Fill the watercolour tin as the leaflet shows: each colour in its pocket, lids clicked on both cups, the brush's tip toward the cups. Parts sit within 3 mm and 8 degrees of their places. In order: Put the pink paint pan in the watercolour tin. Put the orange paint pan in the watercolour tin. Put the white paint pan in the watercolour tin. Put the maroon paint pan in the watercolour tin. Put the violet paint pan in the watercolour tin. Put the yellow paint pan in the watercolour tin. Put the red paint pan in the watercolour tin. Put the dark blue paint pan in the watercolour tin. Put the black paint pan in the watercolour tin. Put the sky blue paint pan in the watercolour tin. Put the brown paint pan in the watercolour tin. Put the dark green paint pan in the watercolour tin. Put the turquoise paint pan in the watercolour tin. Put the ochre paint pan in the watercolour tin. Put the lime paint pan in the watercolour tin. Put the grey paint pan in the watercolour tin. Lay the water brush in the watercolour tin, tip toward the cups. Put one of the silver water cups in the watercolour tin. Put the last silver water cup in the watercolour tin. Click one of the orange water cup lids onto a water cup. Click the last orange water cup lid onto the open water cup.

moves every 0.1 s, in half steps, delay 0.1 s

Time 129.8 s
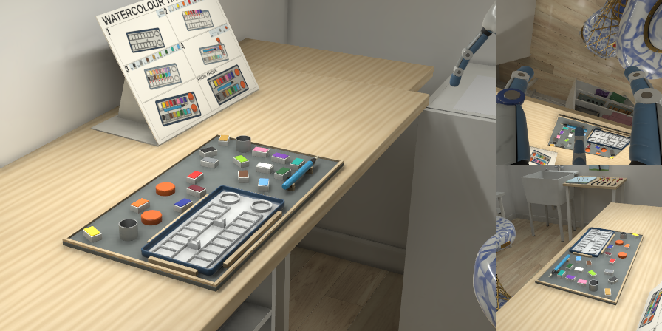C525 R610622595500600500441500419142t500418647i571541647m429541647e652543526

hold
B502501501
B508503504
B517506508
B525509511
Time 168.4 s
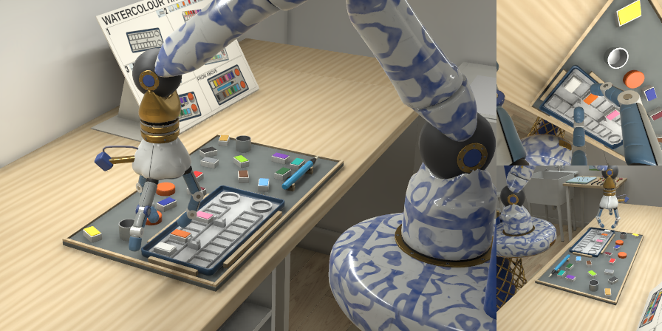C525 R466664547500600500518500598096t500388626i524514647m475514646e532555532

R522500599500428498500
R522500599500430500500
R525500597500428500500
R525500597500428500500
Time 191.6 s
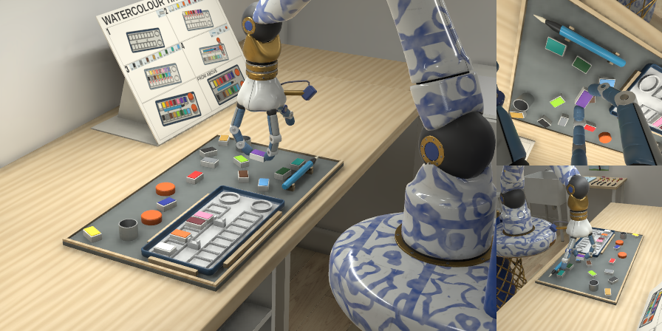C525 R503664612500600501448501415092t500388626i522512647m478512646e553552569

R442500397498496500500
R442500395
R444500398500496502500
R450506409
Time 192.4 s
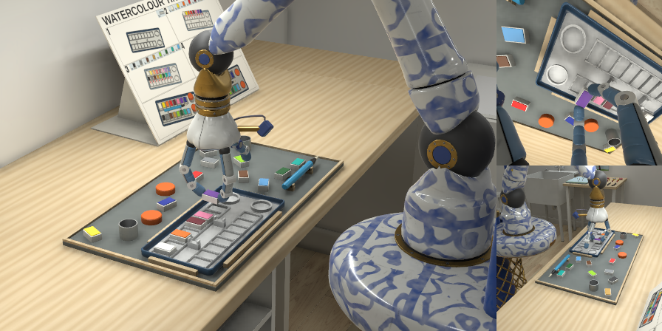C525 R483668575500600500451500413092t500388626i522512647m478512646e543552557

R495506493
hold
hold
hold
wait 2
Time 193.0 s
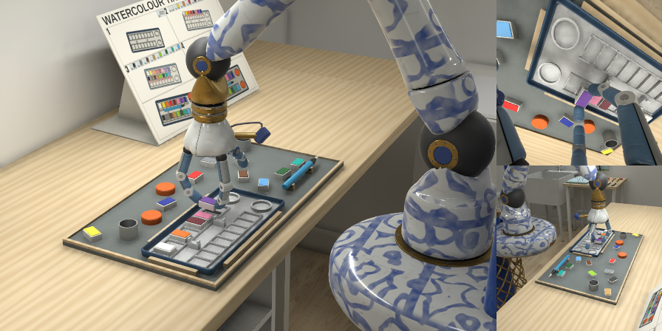C525 R482668574500600500452500413092t500388626i522512647m478512646e542552557

R502502500
R502506498
R502510498
R502510498
R500510500
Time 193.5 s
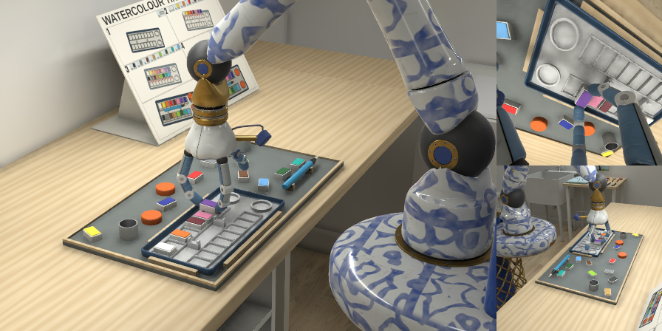C525 R483670573500600500451500413092t500388626i522512647m478512646e542553557

R500510500
R500508500
hold
hold
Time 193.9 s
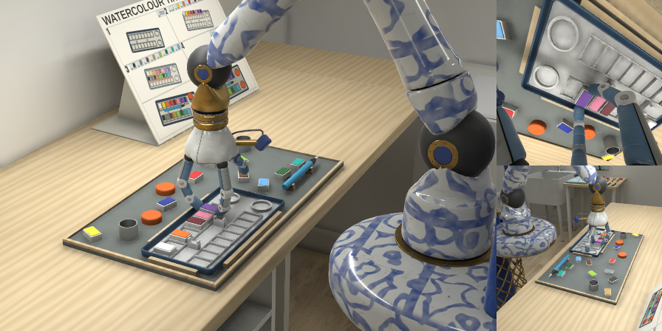C525 R483672573500600500452500413092t500388626i522512647m478512646e541553558

hold
Ri510506500m494503500
Rm491505500
Ri509505499m490506499
Ri505503499m497502500
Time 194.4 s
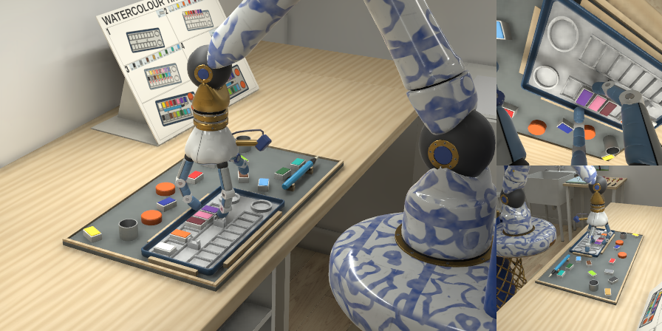C525 R483672573500600500451500413102t500388626i529516647m473515646e541553558

Ri500500499m502499501
Ri498499500m507496502
Rm507496502
hold
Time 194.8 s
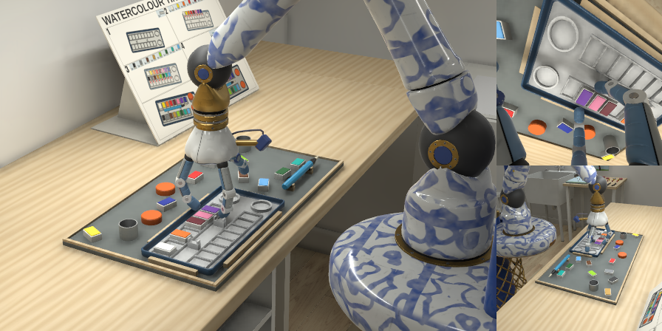C525 R483672573500600500451500413100t500388626i530517646m476513647e541553558

Rm500500499
Rm498501499
hold
Ri500501500m498501500
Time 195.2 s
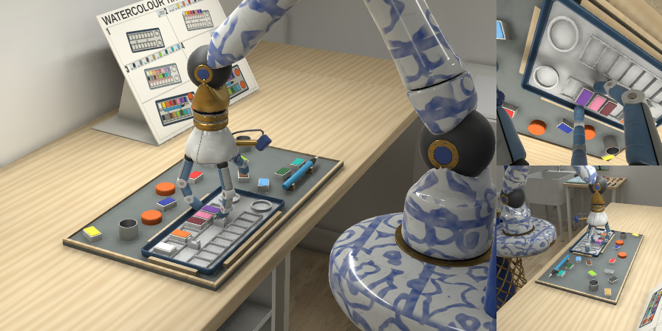C525 R483672573500600500451500413099t500388626i530516647m477513647e541553558

R500496500m499501500
R500476500
R496458499500502500500
R477458492500506500500
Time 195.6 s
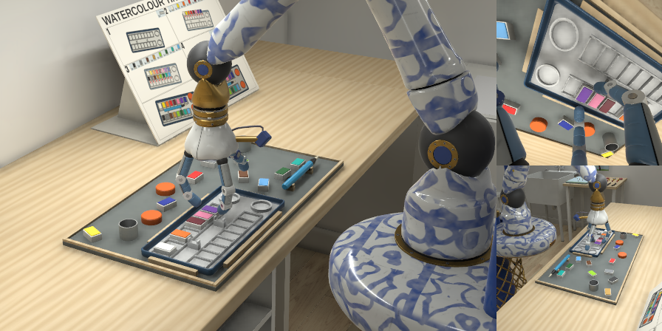C525 R483669573500600500451500413100t500388626i529517647m476514647e542552557

R452472482500512500500
R426488472500518500500
R408496467500524500500
R399500463500526500500
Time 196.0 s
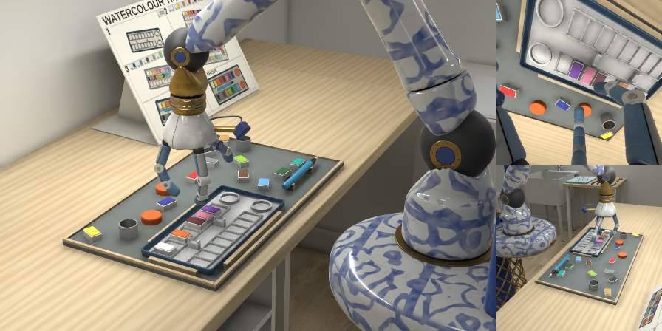C525 R471664569500600500443500418100t500388626i529517647m476514647e539553556

R397500463500526502500
R397500463500524502500
R399500463500524502500
R408504467502522502500
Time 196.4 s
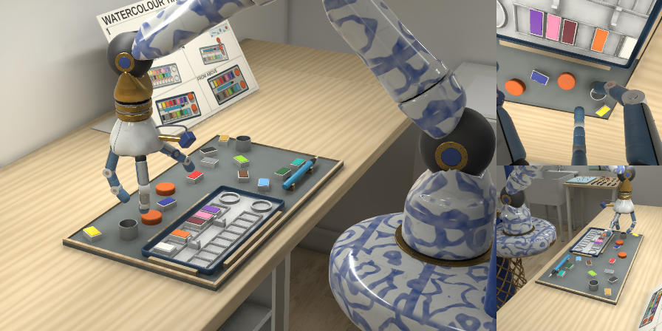C525 R447664560501600500427501432100t500388626i529517647m476514647e520566553

R424508471502518502500
R445512479500514502500
R463514488500510502500
R481510495
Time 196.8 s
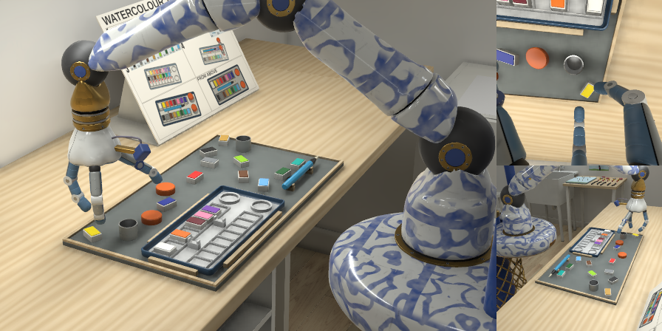C525 R436666556501600500420501439100t500388626i529517647m476514647e512574550

hold
R498500500
R500500500500500502500
hold
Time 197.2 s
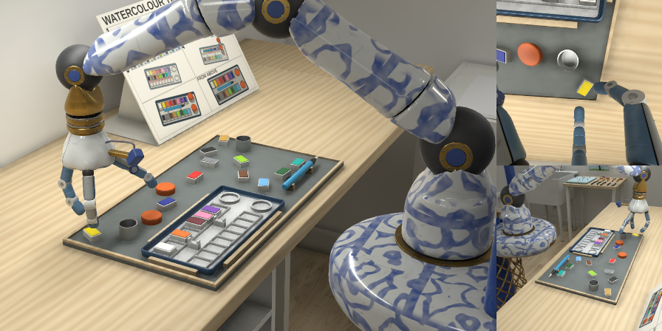C525 R434667555500600500420500440100t500388626i529517647m476514647e511577550

hold
R502498500
R504502499
R506512499
R506522499500498500500
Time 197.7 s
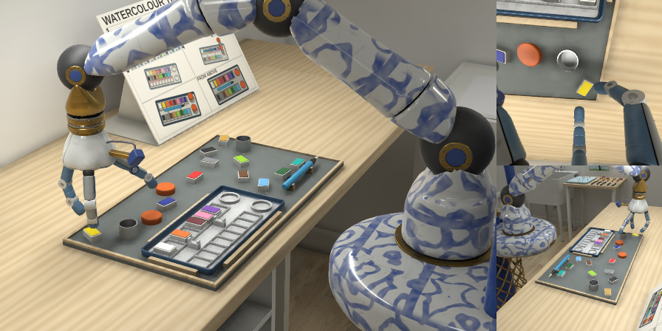C525 R434667555500600500420500440100t500388626i529517647m476514647e511576550

R504528501
R502528500
R500522500
R500516498
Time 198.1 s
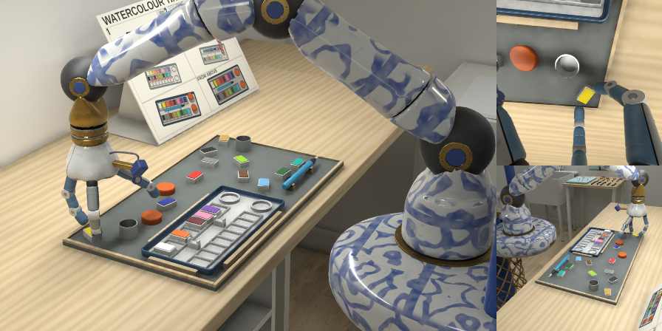C525 R435672555500600500420500440100t500388626i529517647m476514647e510577550

hold
hold
hold
Ri492495500m503498500
hold
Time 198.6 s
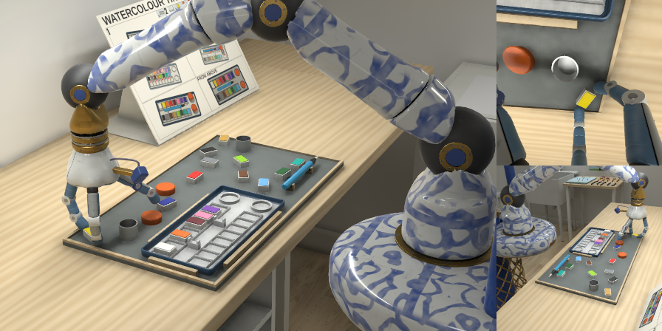C525 R435674555500600500420500440100t500388626i529517647m476514647e510578550

hold
hold
Ri496498499m502499499
Ri494498499m504499499
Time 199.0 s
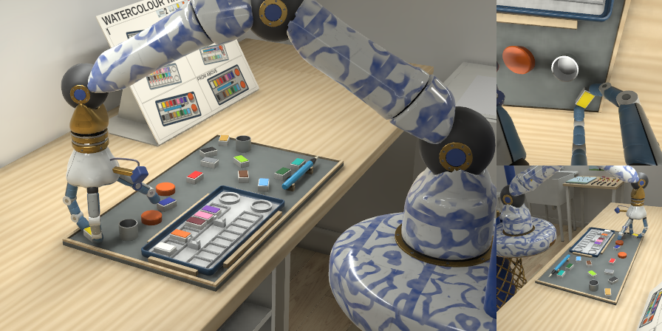C525 R435674555500600500420500440094t500388626i523513647m477513647e510578550

Ri493498499m505499498
Ri492499499m506499498
Ri492500498m507499498
Rm508500498
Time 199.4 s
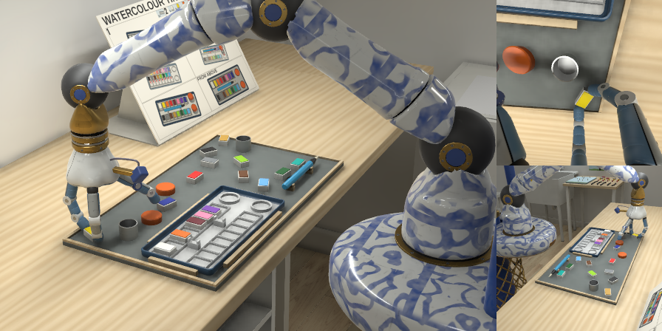C525 R435674555500600500420500440092t500388626i521512647m477512647e510578550

hold
hold
R500476500
R504454499500498500500
